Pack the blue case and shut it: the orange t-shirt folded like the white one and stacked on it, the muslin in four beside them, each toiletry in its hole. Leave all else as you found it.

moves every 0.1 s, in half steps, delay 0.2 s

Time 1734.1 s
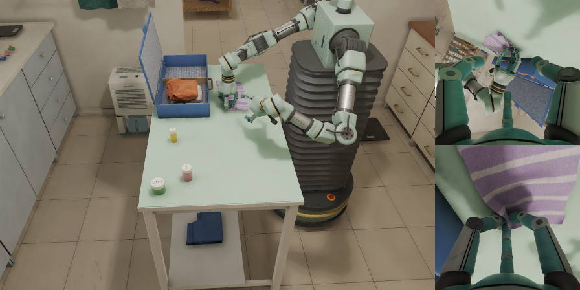C542 R509751604500600500578500437003t500491645i510505645m493502644e548698663 L534724566467554578469572438090t500553646i546474647m454474647e618716506

R505474503
R507472504
R508470503
R508468503e498490496
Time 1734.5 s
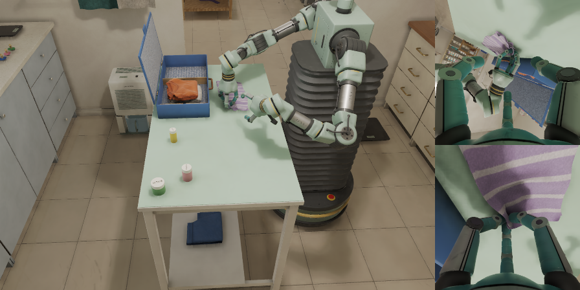C542 R510748604500600500578500437003t500491645i510505645m493502644e547697663 L534724566467554578469572438090t500553646i546474647m454474647e618716506

R510468504
R510470504
R511472505
R510476504
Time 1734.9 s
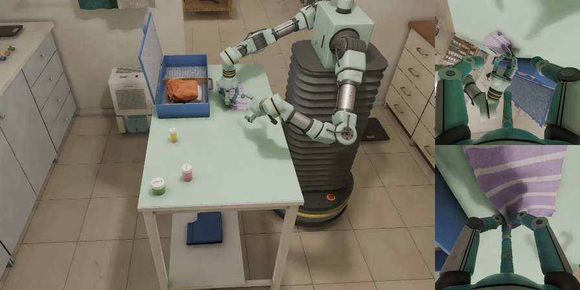C542 R511744604500600500578500437003t500491645i510505645m493502644e546695664 L534724566467554578469572438090t500553646i546474647m454474647e618716506

R511478502
R510480504
hold
R505490503
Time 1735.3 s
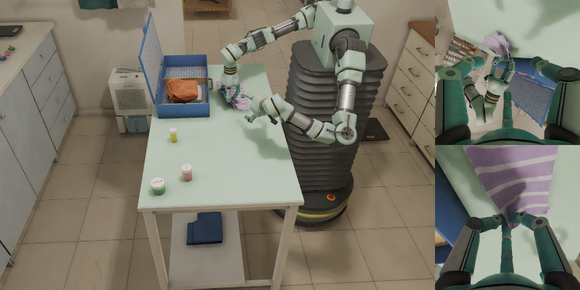C542 R512740604500600500578500437003t500491645i510505645m493502644e546693665 L534724566467554578469572438090t500553646i546474647m454474647e618716506

hold
hold
hold
R505492503 L502496504
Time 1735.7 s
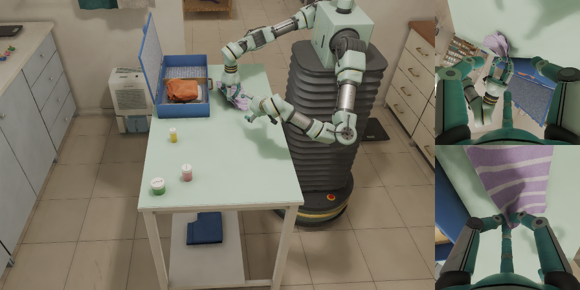C542 R512739604500600500578500437003t500491645i510505645m493502644e545692665 L534724566467554578469572438090t500553646i546474647m454474647e618716506

R507486504497500501500 L503496507
R508480505494500501500 L504496509502498501500
R508476505492502502500 L503496511
R510474506492502502500 L504496512502498501500
R510472506492502502500 L503496514502498501500
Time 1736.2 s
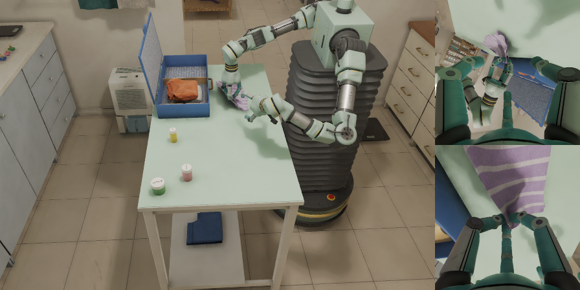C542 R513737604500600498578499437003t500491645i510505645m493502644e545692666 L534724567467553578470572438090t500553646i546474647m454474647e618716506

R510470506490502501500 L505496515503496499500
R510468506490502501500 L505494515503496499500
R512466507490502501500 L505494515503496499500
R512464507490502501500 L504494517502496501500
